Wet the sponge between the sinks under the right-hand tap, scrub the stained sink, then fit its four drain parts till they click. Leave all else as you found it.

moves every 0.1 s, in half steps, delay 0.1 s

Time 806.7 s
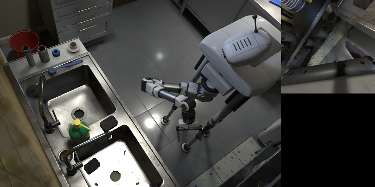C559 R625810359525578442405530500110e566819452

hold
R500496500
R500484500e500484500
R500470500e500468500
R500456500e499456498
R500452500e497454497
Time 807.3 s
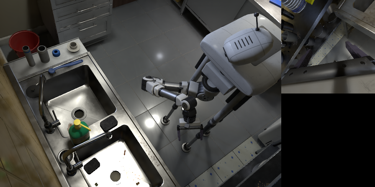C559 R625804359524578442405530500110e566813452

R500456500e499458498
R500462500e500462500
R500466500e501466502
R500462500e500462500
R500464500e500464500
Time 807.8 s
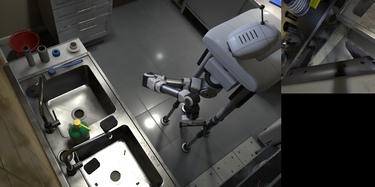C559 R625793359524578442405530500110e566802452

R500466500e500466500
R500466500e500466500
R500466500e500466500
R500468500e501468502
R500474500e503472503
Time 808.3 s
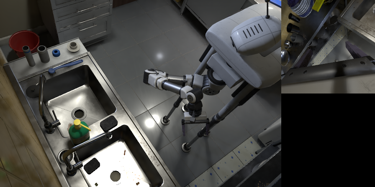C559 R625784359525578442405530500110e566792452

R500486500e503484503
hold
hold
hold
hold
hold
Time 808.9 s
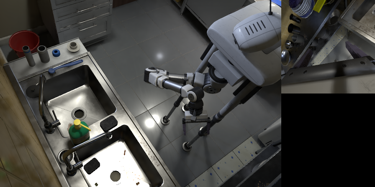C559 R625782359524578442405530500110e566790452

B501499500
B502496499
B503492498
B505487496
B507484495
B508480495
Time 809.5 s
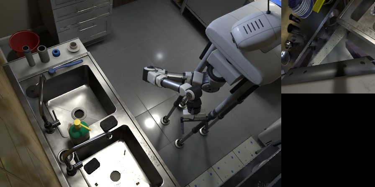C559 R619782363524578442405530501110e561790456

B509477494
B511474493
B512471492
B513468492
B514466491
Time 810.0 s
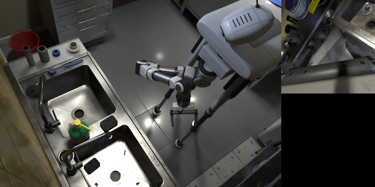C559 R605782372523578441405530503110e547790468

B515464490
B516461490
B517459489
B517458489
B517457488
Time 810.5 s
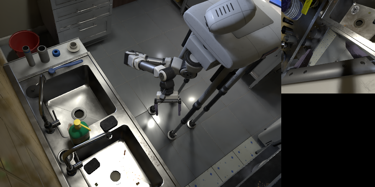C559 R582782388520578440405530507110e528790487

B518456488
B518455488
B519455488
B519455488
B518455488
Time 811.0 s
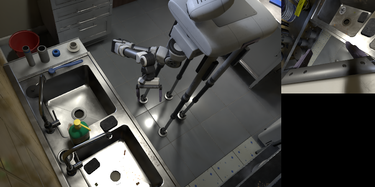C559 R554782409517578440405530512110e507790509

B517456488
B517457489
B517458489
B517460489
B516462490
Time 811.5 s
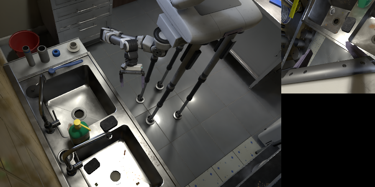C559 R530782429515578439406530516110e487790530

B515464491
B514466491
B513469491
B511472492
B510475494
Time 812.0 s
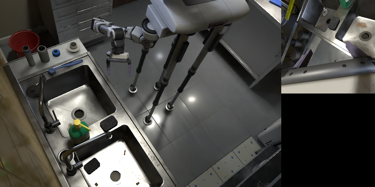C559 R514782444513578438407530519110e473790548

B509478495
B508482495
B506486496
B504489497
B503493498
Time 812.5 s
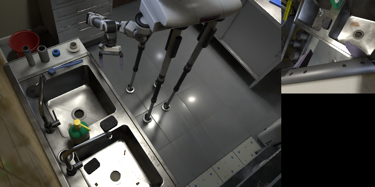C559 R504782453512578438407530520110e466790557

B502497499
hold
hold
hold
hold
